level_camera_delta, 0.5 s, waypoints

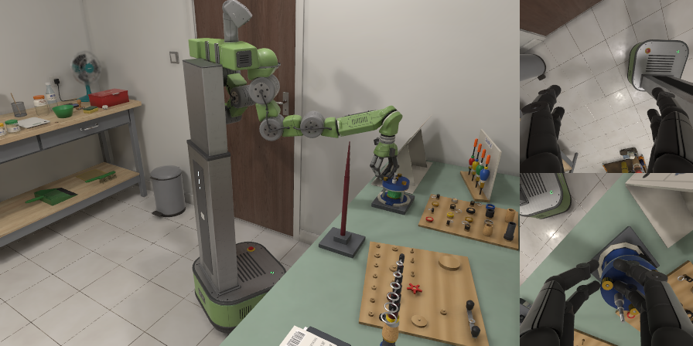R 506 693 1482, 0 100 0, 96 0 27, 20, tips 18 -18 147, 18 18 147, -18 18 147, -18 -18 147. L -347 697 2166, 0 100 0, 48 0 -88, 126, tips 18 74 147, 18 -74 147, -18 -74 147, -18 74 147. Base. Camera 820, -1 41 91, 100 3 0

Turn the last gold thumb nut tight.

R488499487499379500501t500500500i500500500m500500500r500500500 L500499500500500500500 B500500500
